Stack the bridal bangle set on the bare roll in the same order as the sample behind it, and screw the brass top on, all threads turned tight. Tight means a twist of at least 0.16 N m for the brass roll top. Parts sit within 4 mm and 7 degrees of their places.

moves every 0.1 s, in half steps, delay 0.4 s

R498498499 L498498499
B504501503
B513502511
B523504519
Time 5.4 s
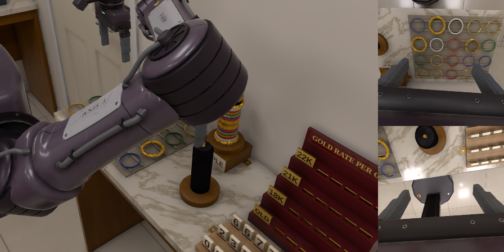C537 R503627416500600500560500420110e503548341 L455617489500600500440500580110e379540487

R504504505 L504504505 B527504522
B523504518
B512502510
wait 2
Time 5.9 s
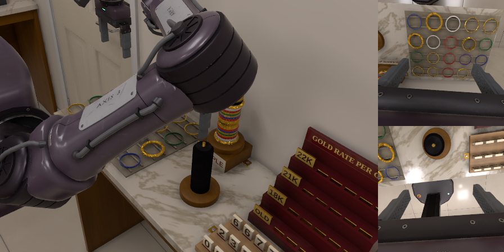C537 R507627427500600500563500423110e511548353 L456617498500600500437500577110e380540492

hold
hold
hold
hold
hold
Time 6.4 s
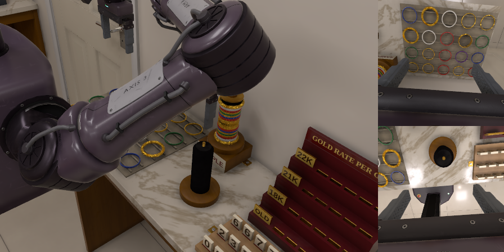C537 R507626430500600500565500424110e513548356 L454616500501600500435500576110e379540493

hold
hold
R514510485508496499468e504506475 L501506496503520490481
R534526478515490497500e512520446 L507520501504542478500e461534531
R548538467521486496500e520540422 L510528500508562471500e442564552
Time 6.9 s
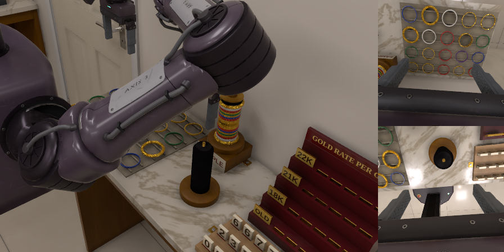C537 R508627432500600500565500424110e514548357 L456617502500600500435500576110e380540493

R560546458524484496500e521558407 L512532497513578464500e435586558
R564548453521486496500e514564410 L512534494518584463500e436592550
R564548450518488496500e507564422 L511536493521584466500e443590537
R565548452512490497500e504566432 L511538493526586470500e454586530
R568548451510494497500e504570445 L511538496534584473500
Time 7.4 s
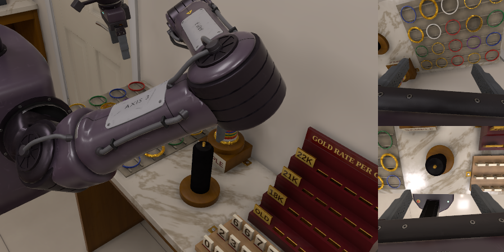C537 R518635425502599515572509431089e517556340 L458623501522598501476505597097e367552503

R566548450507496498500e500564457 L512540494538582474500
R568548449e497552465 L511542489541580476500e470558507
R565546449e498544476 L511544489547578478500
R561540454 L511546489550576481500
R544528466500500497500 L514546485552574482500e490534503
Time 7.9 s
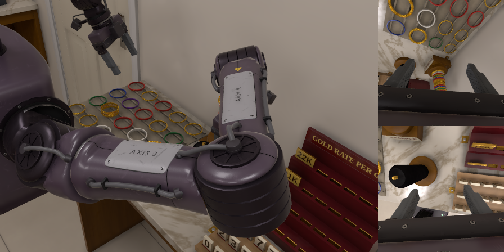C537 R537648412502596527578515439078e518575321 L462634500548588498551474582091e354573509

R526516477501498498500 L516550482555572482500e495534504
R510506490 L517552481558570484500e507530508
Re503504502 L517552478557568486500
R497498500 L521556473554568489500
L522558469554570489500
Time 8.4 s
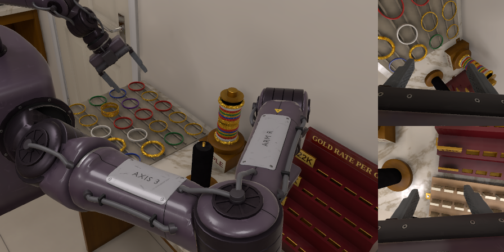C537 R551658401502596527578515440078e517583316 L466647496562579498578439510091e349585510

L524560463551570486500
L525562461548570487500e535524517
L525562461546570483500
L525562458546568480500e542532515
Re504506505 L522560462551566476500e544532511
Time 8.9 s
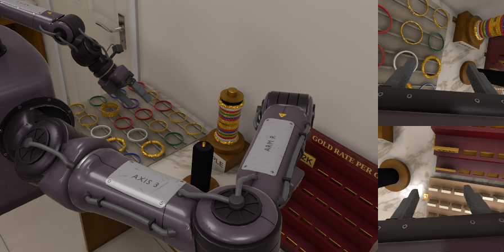C537 R552658401502596528578516440078e517584316 L473663488568573494551446433091e356589513

L518554466551562476500e539534508
R498498499e502490504 L512540474543550480500e529530505
L508528483534534486500
L503512492519518492500
hold
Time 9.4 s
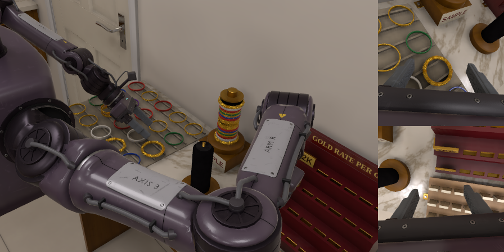C537 R552658401502596527578515440078e517585316 L480680478573566481490483402091e366598516

hold
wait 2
L497498500
R496496499 L496496502
hold
hold
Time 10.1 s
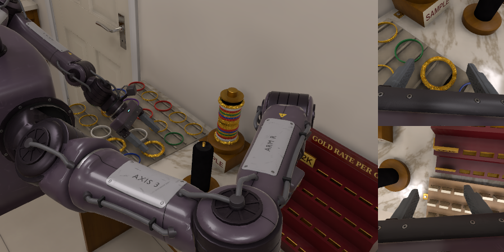C537 R552658401502596528578515440078e517584316 L481684476574564479473500404091e369601517

hold
L504518498
L510536497
L508540499
L504534501503500500482
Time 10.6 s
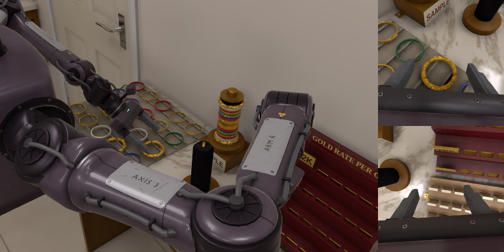C537 R552658401502596528578515440078e517584316 L481684476574564479473500404091e369601517

L498522499
L497508498500500500500
hold
hold
L499500502500500500496
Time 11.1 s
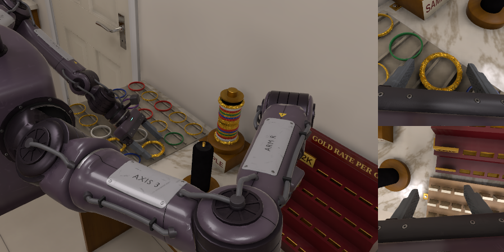C537 R552658401502596527578516440078e517584316 L483693476574564480473501404091e374605517

hold
hold
hold
hold
hold
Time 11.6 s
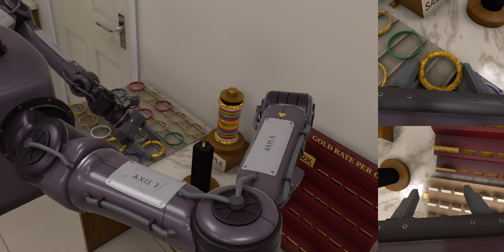C537 R552658401502596528578516440078e517584316 L483693476574564480473501404075e375605517

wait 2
L498480499
L500456497
L505426491
L511406483e493460502
L519398472500504500500
L529402462500506500500
L539408452500506500500
L546416444500506500500
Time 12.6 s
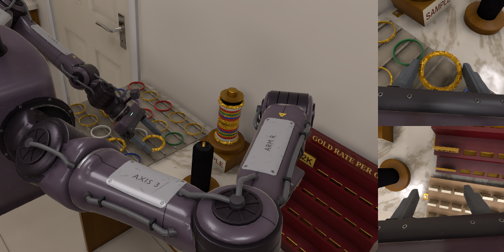C537 R552658401502596527578515440078e517584316 L484681475574564480473501404075e371599517

L550426438500506500500
L555436432500506500500e592462492
L561448428500506500500e601462484
L564460423500506497500e605472475
L566478422
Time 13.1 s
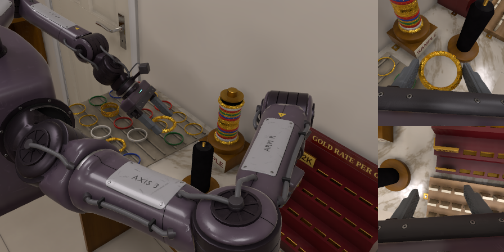C537 R552658401502596527578515440078e517584316 L494656463573564476468501405075e384589518

L563490425500502500500
L548504441500502500500
L531510460
L512508481
hold
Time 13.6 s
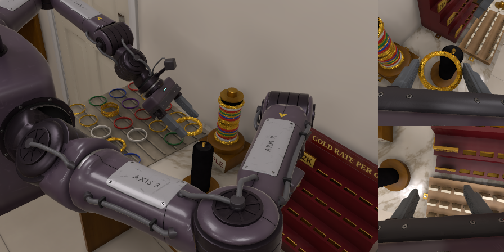C537 R552658400502596527578516440078e517584315 L513646442572564473464501407075e412583511

L496498502
hold
hold
hold
L497516500
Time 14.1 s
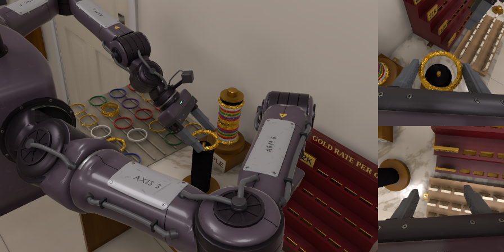C537 R552658401502596527578515440078e517584316 L519648435571564472463501407075e419584508

L498536503
L496556505
L498572503
Re504500505 L497588500e514546495
L497600500e515552494
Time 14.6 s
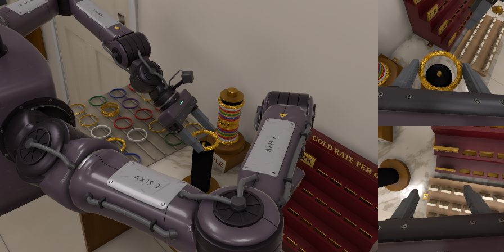C537 R552658400502596528578516440078e517584315 L519650435571564472463501407075e420586508

L496604499e513562490
L494600501e513560487
L496578502e513542487
L497552500500500500516e507532491
L497526500e505518494
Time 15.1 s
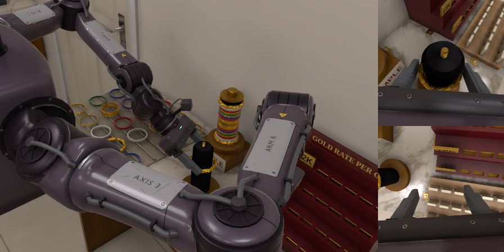C537 R552658400502596528578516440078e517584315 L519674435571565472463501407075e423600506

hold
hold
hold
hold
hold
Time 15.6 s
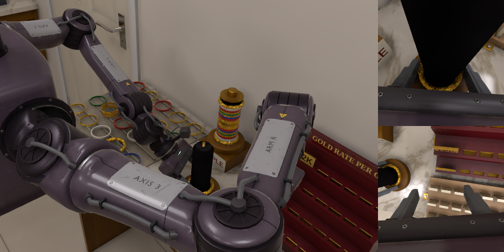C537 R552658400502596528578516440078e517585315 L519690435571564472463501407084e424607504

hold
L481494511
L463486522
L445478541
L431478560500500500492
L425480571500498500500
L427486575500496500500e412476533
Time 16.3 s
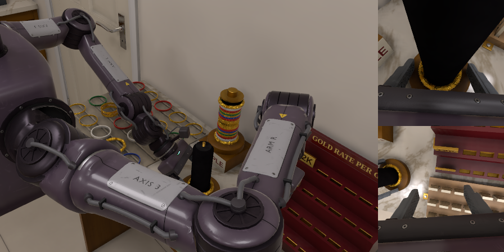C537 R552658400502596528578516440078e517584315 L517689437571565472463501407091e421606507

L431486576498496499500e401484527
L432490579500494500500e391496520
L430494580500494500500e389500510
L430494580500494500500e384508499
L432496581500492500500e391504491
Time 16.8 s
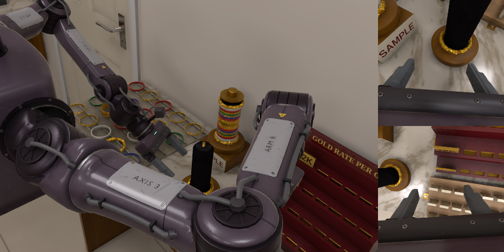C537 R551658401502596528578516440078e517584315 L498684454572564474465501406085e396600517

L432498581500494500500e405492485
L435502581500496500500e407494479
L440504575500496500500e418502475
L450508558
L467506540
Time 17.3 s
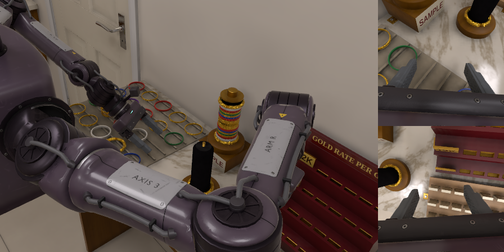C537 R551658400502596528578516440078e517585315 L480683477573564478471500404083e365599516

L483504519
hold
hold
L498498499
L498500499
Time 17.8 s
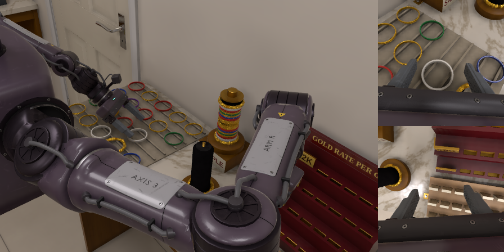C537 R551658401502596527578515440078e517584316 L467684493574564480473501404083e350600511

L507516498
L511532496
L510538497
L504534498500500500481
L500522497
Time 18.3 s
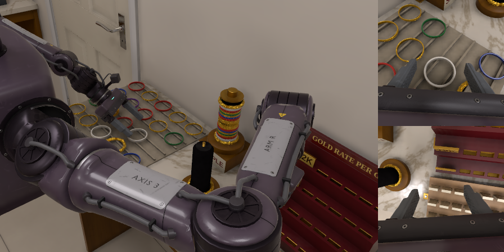C537 R551658401502596527578515440078e517584316 L467686493574564480473501404083e352600511

L498508499
hold
hold
hold
L498498499501500498497
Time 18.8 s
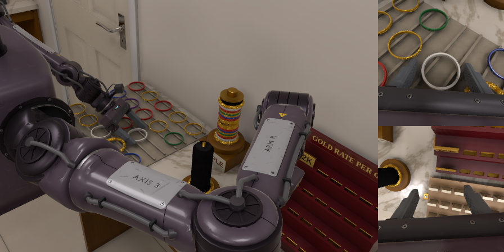C537 R552658401502596527578515440078e517584316 L469693492574564480473500404067e357603513

L498498499501500498497
L497500500500500500497
hold
L498498499
L498488499
L500470497
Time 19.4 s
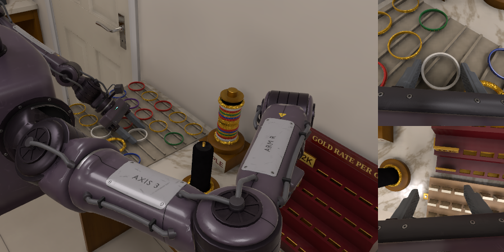C537 R552658401502596527578515440078e517584316 L469693492574564480473501404067e357603513

L503446492
L511422486
L520412475
L528412464500502500500e511478506
L538416454500504500500e527476514
L544424446500504500500e547480518
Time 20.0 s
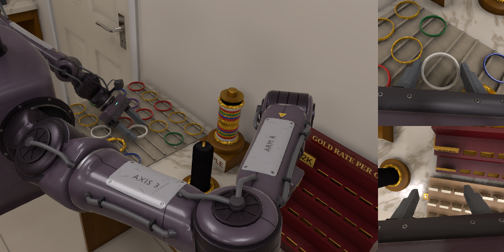C537 R552658401502596527578515440078e517584316 L470685491574564480473501404067e353600512

L549432439500504500500e557482518
L552438436500506500500e571478519
L555446432500506500500e588474517
L558452428498506499500e594472512
L561460428
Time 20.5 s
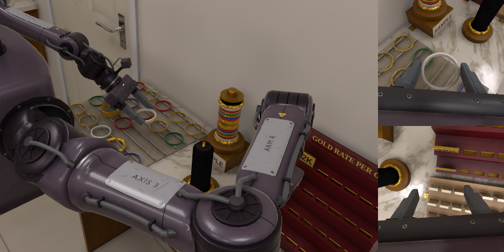C537 R552658401502596527578515440078e517584316 L480662480573564478471501404067e361594515

L562466426500504500500
L560472425500506500500
L563476425
L563486425501502498500
L563496425501502498500e601492467
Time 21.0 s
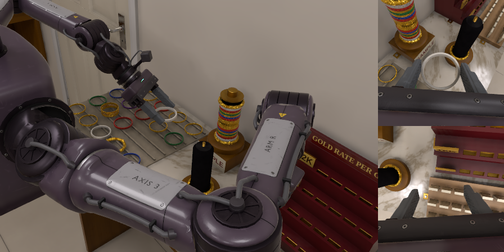C537 R552658401502596527578515440078e517585316 L497649461572564474467500406067e387587518

L552504436e584498466
L535510454e558506474
L520510475e532506484
hold
hold
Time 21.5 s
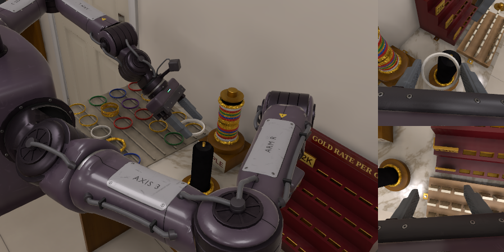C537 R552658400502596528578516440078e517584315 L515646440571564473463501407067e414585510

hold
hold
L498516499
L497536500
L496554502
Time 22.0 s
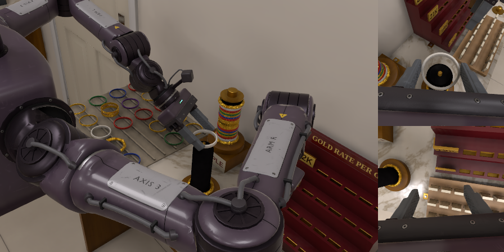C537 R552658401502596527578515440078e517584315 L519647435572564473464501407067e418585508

L496566502
L497584500
L497596500
L497600500e513554490
L497594500e513552487
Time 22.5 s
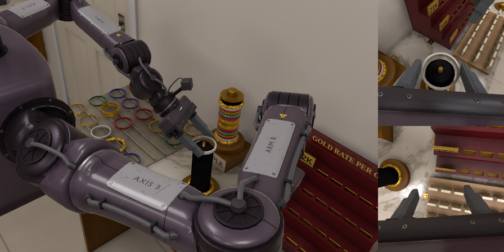C537 R552658400502596528578516440078e517584315 L519657435571564473464501407067e420592508

L497572500e511538489
L496548502500500500517e507528491
L496522502
L496508499
hold
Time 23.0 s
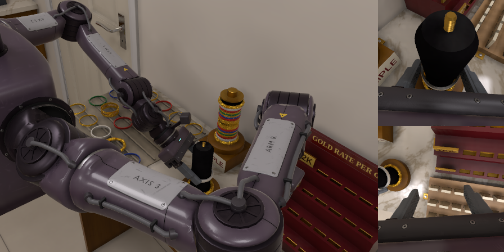C537 R552658400502596527578516440078e517585315 L519683435571564473464501407067e423606505

hold
hold
hold
hold
hold
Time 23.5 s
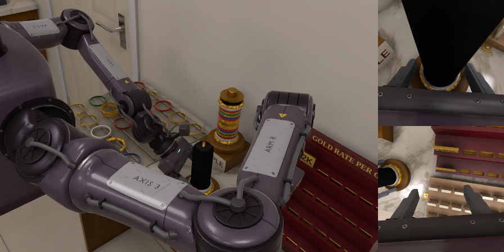C537 R552658400502596528578516440078e517584315 L519688435571564473463501407084e423608505

hold
L497496500
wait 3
L480494510
L462488523
L446484547
L436484567500500500497
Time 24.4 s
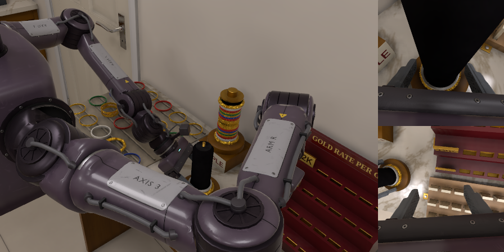C537 R552658400502596528578516440078e517584315 L519687435571564473463501407084e423608505

L434486578
L440488585e416470531
L444490588498498499500
L448492591500496500500
L449494592500496500500
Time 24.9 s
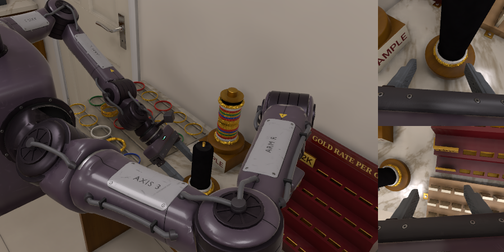C537 R552658401502596528578516440078e517584315 L505684450571564473464501407084e405603514

L451496593500494500500e412502503
L452498595500494500500
L454498596500494500500
L455498597500494500500
L457500595500496500500
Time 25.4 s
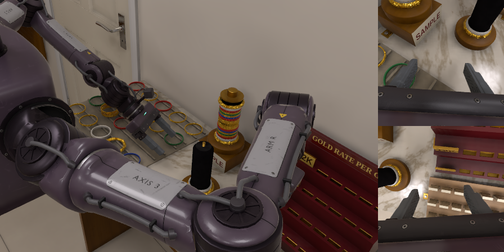C537 R552658400502596528578516440078e517584315 L491682475573564475467501406081e380599518

L457500595500496500500
L457502595500496500500
L458504594
L462504589500498500500
L467506568
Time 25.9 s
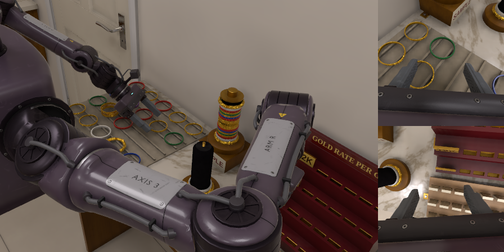C537 R552658401502596528578516440078e517584315 L479682501574564478472500404081e362597515

L475508546
L487504523
hold
hold
hold
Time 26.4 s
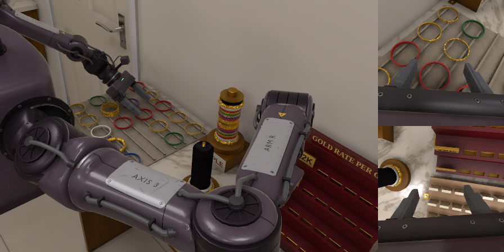C537 R551658401502596527578515440078e517584316 L469684523574564479473500404081e357598513

hold
hold
L500500497
hold
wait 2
L505516496
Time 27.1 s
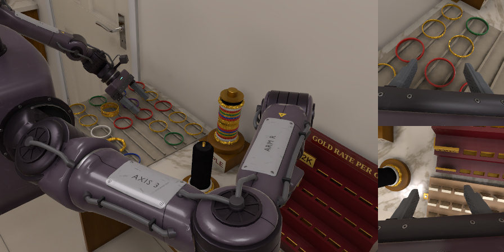C537 R551658401502596527578515440078e517584315 L469684523574564479473500404081e357598514

L511532496
L508538496
L504534498500500500483
L501522498
hold
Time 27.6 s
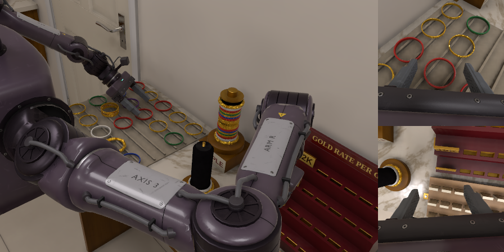C537 R551658401502596527578515440078e517584315 L471688523574564479473500404081e360599514

hold
L498498499500500500497
L498500499
hold
hold
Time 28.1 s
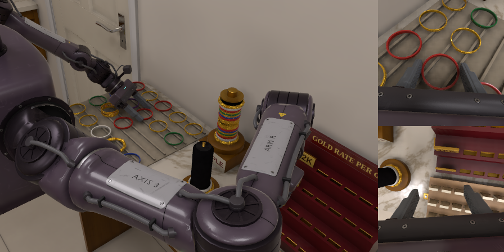C537 R551658401502596527578515440078e517584315 L471693523574564479473500404066e362601515

hold
L498478496
L501452493
L509426482
L517410465
L526408450
L533416437500502500500
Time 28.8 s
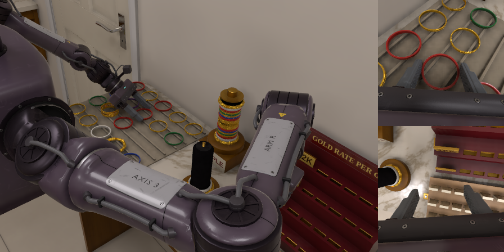C537 R552658401502596527578515440078e517584315 L471690522574564479473500404066e360599515

L539428427500504500500
L542436419500504500500
L543442415500504500500e540482511
L544448413500504500500e547476514
L544456410500504500500e561480512
